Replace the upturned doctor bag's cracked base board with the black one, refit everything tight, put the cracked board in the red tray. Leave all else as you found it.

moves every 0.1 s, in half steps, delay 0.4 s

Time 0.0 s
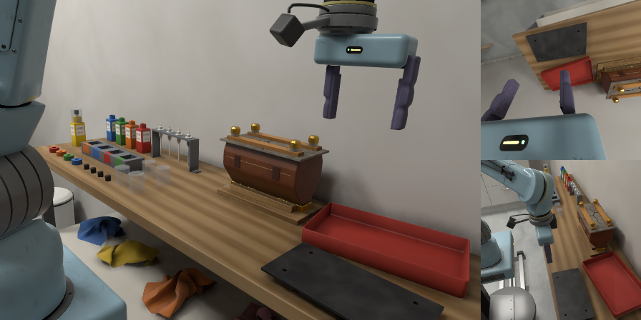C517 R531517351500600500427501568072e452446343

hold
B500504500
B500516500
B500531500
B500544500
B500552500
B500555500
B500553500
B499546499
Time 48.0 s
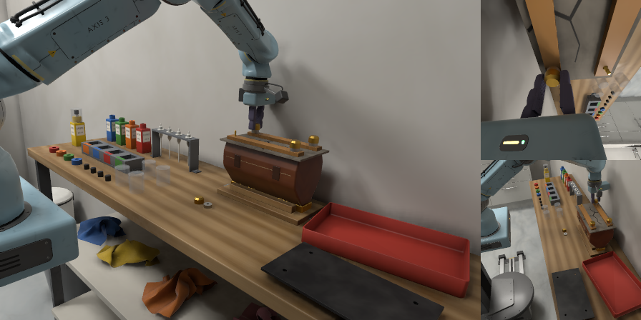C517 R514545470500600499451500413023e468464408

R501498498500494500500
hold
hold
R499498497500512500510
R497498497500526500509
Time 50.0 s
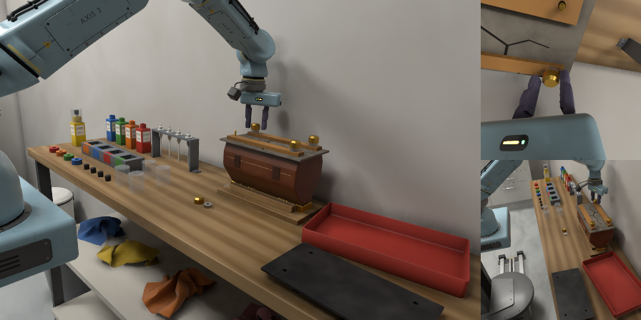C517 R512545474500600500409500542033e461462418

R516500503499616502500
R515502500499616502500
R514502493500618500500
R509500489500614500500
R506498492500578500500
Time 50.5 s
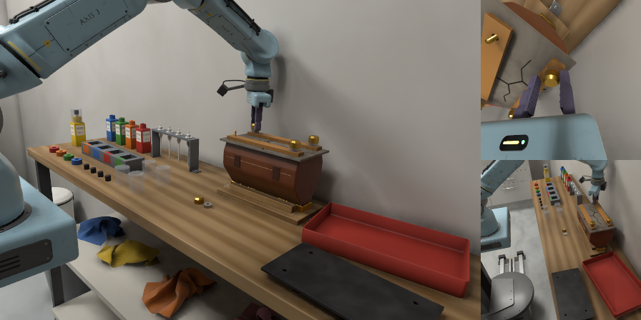C517 R515545476500600500493500600033e457464426

R503500497500530500500
hold
hold
R498500499500490500467
R497500501500474500500
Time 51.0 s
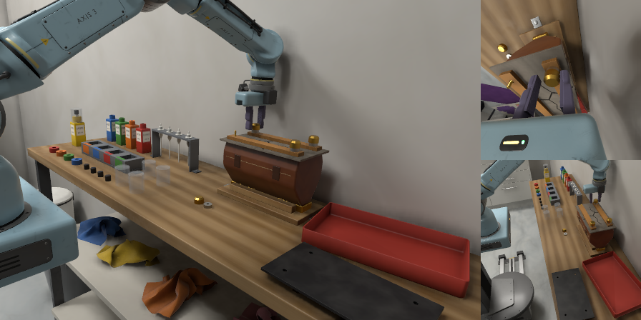C517 R518545474500600500574500567033e454466431

R494500504500438500500
R489500504500402500500
R488500503500384500500
R487500501500384500500
R486500498500382500500
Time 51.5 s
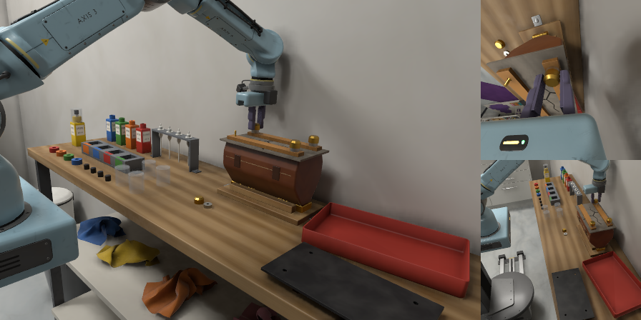C517 R517545474500600500564500577024e454466431

R486500496500384500500
R488500493500384500500
R489500491502388501500
R492500488502388501500
R495498487500386500500e522496464
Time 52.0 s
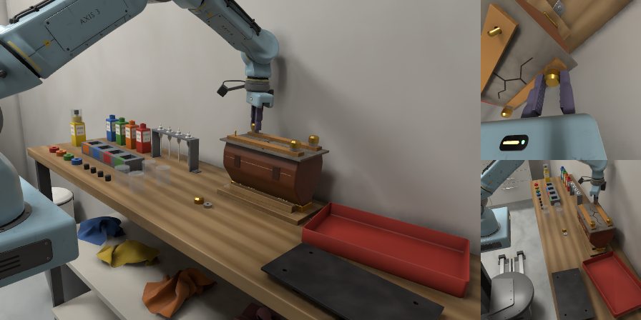C517 R515545475500600499473501596023e457464425

R497498486500388500500
R499498487500392500500
R501498487500394500500
R504498486500394500500
R507498488500392500500
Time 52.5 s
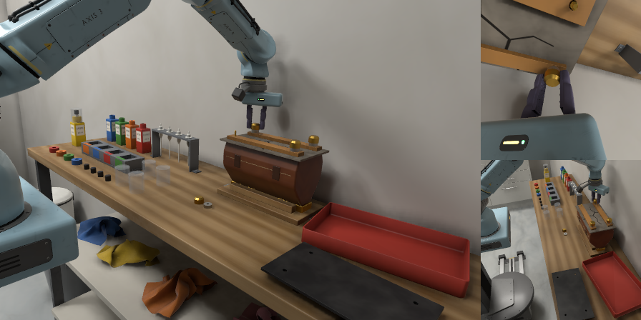C517 R512545473500600500401500512023e462462417

R508498491500396500500
R510498491500398500500
R511498494500398500500
R511498496500402500500
R508498497500434500500
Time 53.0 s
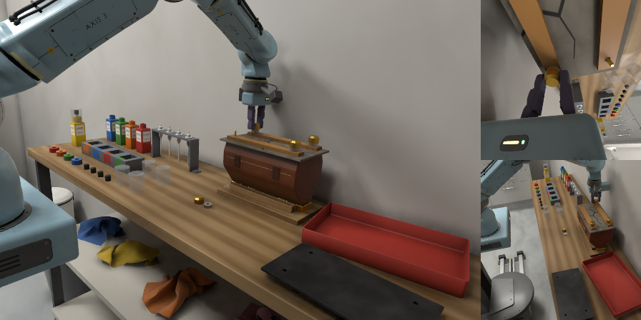C517 R513545470501600500436500423023e467463410

R505498498500472500500
hold
R501498498
R501498498500502500510
R501498498500510500509
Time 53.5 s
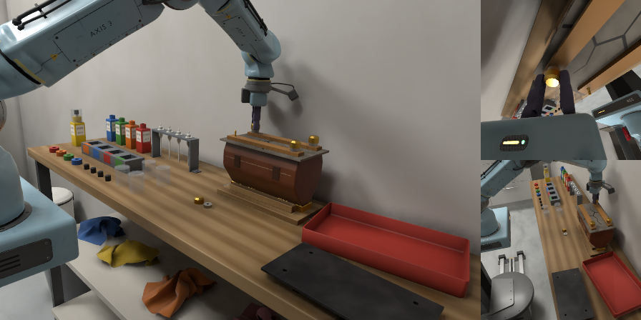C517 R515545469501600500509500400023e471466406

R499498497500520500500
R495500498500548500500
R488500497500580500500
R487502501500598500500e485488509
R486502507500602500500
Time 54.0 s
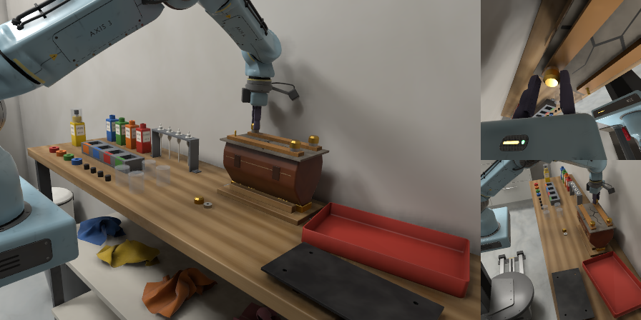C517 R516545469501600500505500400032e471466406

R490500509500604500500
R491498511500604500500
R493500512500608500500
R496500514500608500500
R498500514500606500500
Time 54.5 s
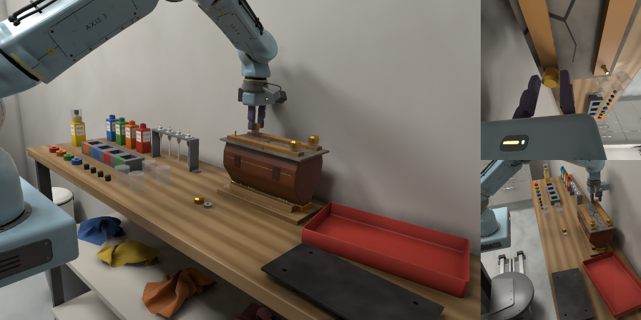C517 R513545469500600500432500426032e467463409

R503500514500606500500
R505500513499608502500
R506502511499612502500
R508502512500612500500
R511500509498614499500
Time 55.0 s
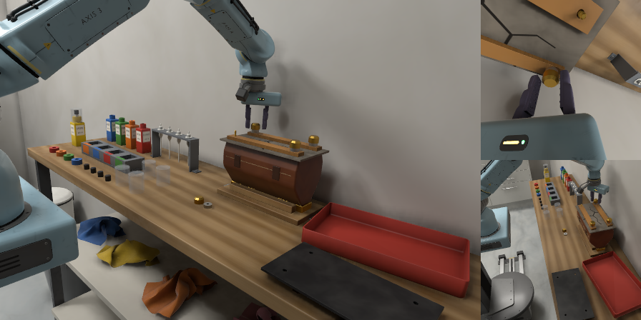C517 R512545473500600500402500518032e462462416

R515500506497614501500e494512524
R516500503500614500500e495512522
R516502498500616500500e490510522
R512500497500618500500
R510500491499616502500
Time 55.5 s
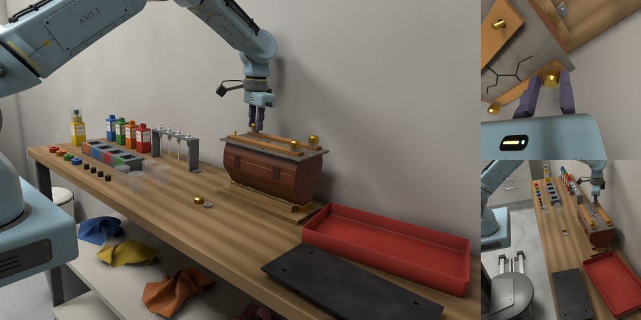C517 R514545476500600499468501595032e457463424

R507500490500586500500
R502500495500538500500
R501500498
hold
R500500500500500500467
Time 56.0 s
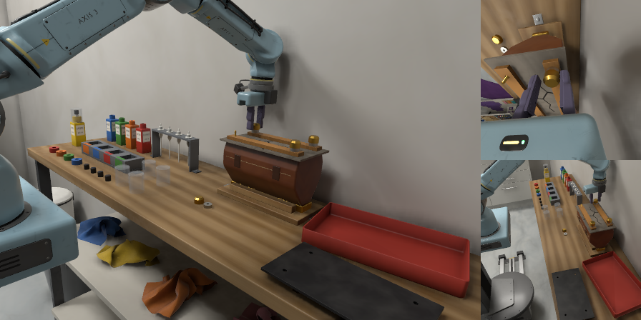C517 R517545475500600500562500578032e455466430

R500500500500494500500
R497500501500484500500
R495500502500454500500
R491500505500414500500
R489500504500390500500
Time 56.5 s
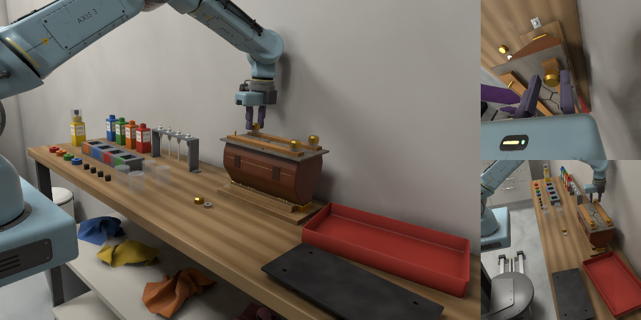C517 R518545474500600500574500567028e454466431

R488500503501384498500
R487500499501384498500
R486500496502386501500
R487500494502388501500
R489500491502388501500
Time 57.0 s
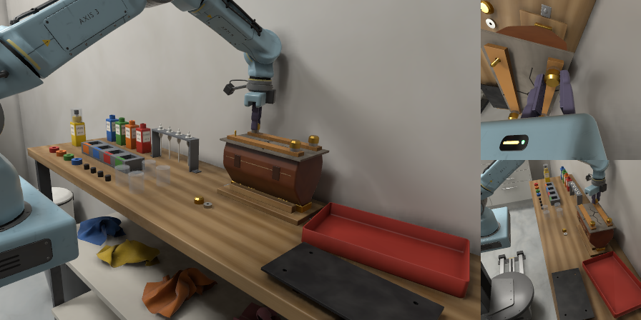C517 R516545475500600499526501597023e456465428

R491500490500388500500
R494498489500388500500
R495498487500390500500
R499498487500392500500
R501498487500392500500
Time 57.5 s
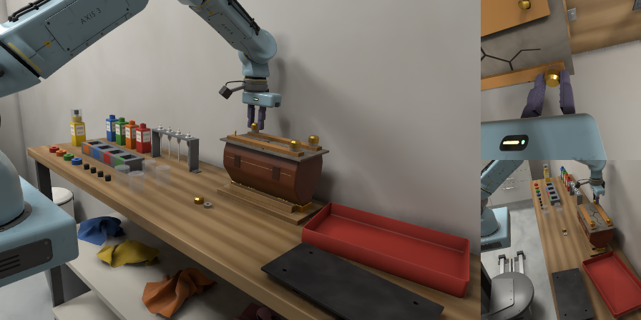C517 R513545474501600500420501560023e459462421

R503498488500394500500e524506469
R505498489500396500500
R507498490500394500500
R508498491500398500500
R510498493502400501500
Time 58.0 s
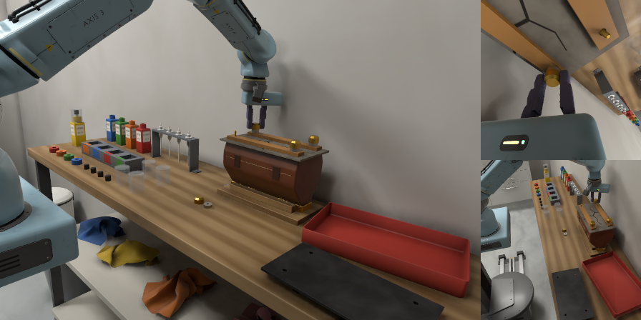C517 R513545471500600500407500463023e464462414

R511498496500398500500
R510498498500414500500
R505498498500454500500
hold
hold
